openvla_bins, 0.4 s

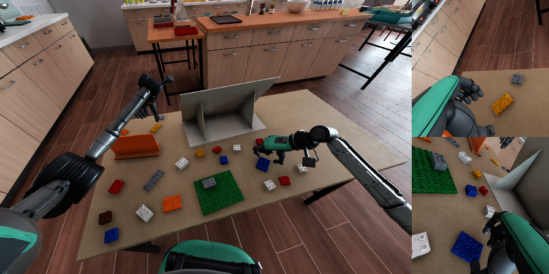R 250 92 587, 1 66 75, -87 -37 33, 34, tips 15 13 110, 15 81 111, 6 43 74, -10 40 66, -21 39 60. L -257 -96 667, 2 67 75, 82 41 -39, 56, tips 15 -12 124, 21 -82 126, 4 -82 125, -12 -82 122, -28 -85 109. Base. Head 7 40. Camera 1264, -2 -66 -75

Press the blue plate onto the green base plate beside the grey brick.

128 128 128 128 128 128 90 128 128 128 128 128 128 128 128 128 128 128 128 128 128 128 120 141 162 128 113 110 148 128 128 128 128 128 128 128 128 128 128 128 128 128 128 128 128 128 128 128 128
